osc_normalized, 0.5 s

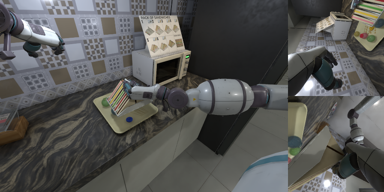R 683 -275 243, 100 3 9, -4 99 13, 0, tips 21 48 152, 25 69 154, 9 56 78. L 880 8 390, 78 20 -59, -24 97 0, 56, tips 22 -20 153, 30 -96 155, 6 -96 154. Base. Head -34 35. Camera 209 -49 522, 68 -46 -57, -56 -83 0

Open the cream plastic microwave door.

[0.000, 0.000, 0.000, 0.000, 0.000, 0.000, 1.00, 0.000, 0.000, 0.000, 0.000, 0.000, 0.000, 0.000, 0.000, 0.000, 0.000, 0.000, 0.000, 0.000, 0.000, 0.000, 0.06, 0.000, 0.000, 0.000, 0.000, 0.000, 0.000, 0.000, 0.000, 0.000, -0.024, -0.477, -0.056, 0.000, 0.000]
